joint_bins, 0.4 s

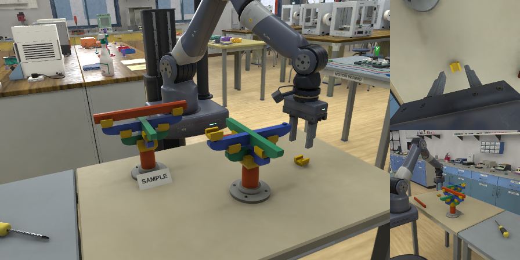R joints -22 47 74 0 59 103, 540 191 81, -1 -1 -100, -99 -15 1, 48. Torso joints 482. Base. Camera 1136 -363 435, -86 34 -38, 38 92 -4

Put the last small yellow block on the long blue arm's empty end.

126 136 130 129 117 130 111 128 128 128 128
